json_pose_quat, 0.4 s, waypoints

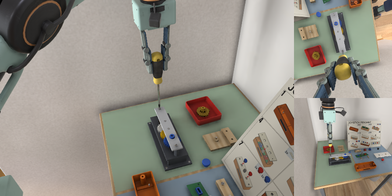R 511 346 252, 0 1 -100, -100 -4 0, 31. Base. Camera 362 -263 652, 14 76 -64, 97 -24 -7
{"arm": {"position": [0.511, 0.346, 0.252], "rotation": [0.002, -0.723, 0.691, 0.002], "gripper": 0.031}, "base": [0.000, 0.000, 0.000]}

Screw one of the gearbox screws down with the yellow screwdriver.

{"arm": {"position": [0.513, 0.346, 0.252], "rotation": [0.003, -0.946, 0.323, 0.000], "gripper": 0.025}}
